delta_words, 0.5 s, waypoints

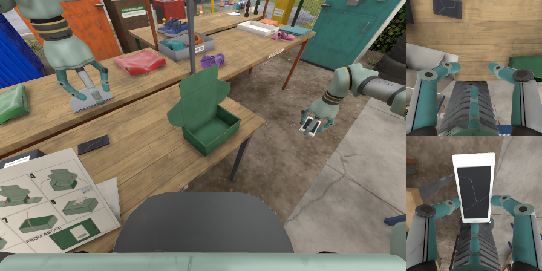R 477 488 452, 1 100 -1, 28 -1 -96, 61, tips 0 -37 146, 38 20 146, -30 19 145. L -319 258 374, 0 100 -1, 34 1 94, 59, tips 0 38 147, 32 -19 147, -33 -19 146. Base. Head 0 50. Camera 1375, 0 77 64, 100 0 0

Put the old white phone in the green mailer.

R right 1 close 15t501525492i471474486m513492496 L right 1 tipaway 0 open 1t500500500i500500500m500500500 B499509485
